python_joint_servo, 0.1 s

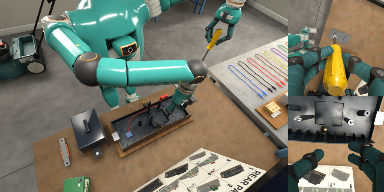R joints 106 26 -80 67 102 -88 -27, 509 25 201, 0 0 -100, 1 100 0, 40, tips 0 -29 145, 12 28 146, -12 28 147. L joints 109 86 -72 103 -64 106 54, 390 318 364, 0 0 -100, 99 16 0, 13, tips 0 16 145, 12 -12 145, -12 -16 146. Torso joints 486. Base. Camera 651 -288 742, -42 36 -83, 58 81 6
right.servo_j([1.847, 0.448, -1.402, 1.162, 1.777, -1.541, -0.474])
right.gripper.move(0.040)
right.move_thumb(0.000, -0.029, 0.145)
right.move_index(0.012, 0.028, 0.146)
right.move_middle(-0.012, 0.028, 0.147)
left.servo_j([1.906, 1.509, -1.260, 1.798, -1.121, 1.848, 0.943])
left.gripper.move(0.013)
left.move_thumb(0.000, 0.016, 0.145)
left.move_index(0.012, -0.012, 0.145)
left.move_middle(-0.012, -0.016, 0.146)
torso.move(0.486)
base.move(0.000, 0.000, 0.000)

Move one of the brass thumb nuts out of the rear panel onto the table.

right.servo_j([1.845, 0.447, -1.402, 1.156, 1.777, -1.542, -0.480])
right.move_index(0.012, 0.028, 0.147)
right.move_middle(-0.012, 0.028, 0.146)
left.servo_j([1.906, 1.505, -1.260, 1.795, -1.123, 1.848, 0.944])
left.gripper.move(0.000)
left.move_thumb(0.000, -0.003, 0.136)
left.move_index(0.012, -0.001, 0.140)
left.move_middle(-0.012, 0.003, 0.138)
base.move(-0.012, 0.018, -0.084)
